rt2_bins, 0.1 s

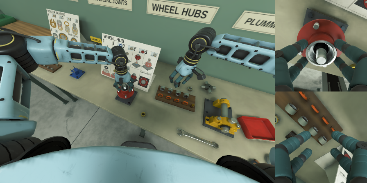R 465 -182 182, 0 1 -100, -54 84 1, 35, tips 19 -25 131, 19 26 131, -19 26 131, -19 -26 131. L 454 118 105, 0 0 -100, 0 -100 0, 44, tips 20 30 130, 19 -30 131, -19 -33 131, -19 32 131. Base. Head 6 57. Camera 125 7 571, 55 5 -84, 10 -100 0

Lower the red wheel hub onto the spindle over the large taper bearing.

0 139 109 125 127 128 107 174 128 128 128 128 128 128 128 128 128 128 128 128 128 128 130 128 128 128 127 128 129 128 128 127 128 128 128 128 128 128 128 128 128 128 128 128
